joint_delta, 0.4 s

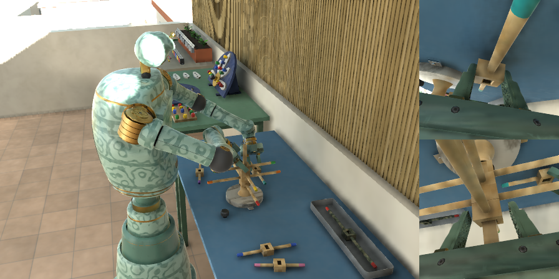R joints 72 5 -101 103 56 -100 121, 432 78 167, 60 16 -78, -28 96 -2, 60. L joints 43 46 -59 65 123 -61 -65, 501 281 37, 17 -61 -77, 96 28 -1, 39. Torso joints 365. Base. Camera 376 -1483 1058, -5 90 -44, 100 4 -3

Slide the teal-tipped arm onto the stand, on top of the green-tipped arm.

R515506503546535453538500 L557623467714489504656490 B500500500
